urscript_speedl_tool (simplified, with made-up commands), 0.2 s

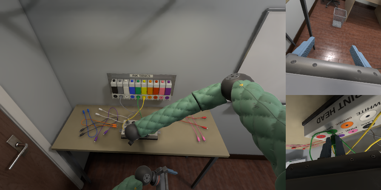R 18 741 532, 33 71 62, -89 0 46, 13. L 183 860 249, 86 50 -4, -4 0 -100, 99. Base. Camera 1672, 0 65 76, 100 0 0

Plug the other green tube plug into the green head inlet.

right: speedl(in_tool([0.024, 0.002, 0.021, 0.01, 0.02, -0.01]), a=5)
right: rq_move(255)
left: speedl(in_tool([0.000, 0.001, -0.002, 0.00, 0.00, 0.00]), a=5)
left: rq_move(24)
set_base([0.000, 0.000, 0.00])
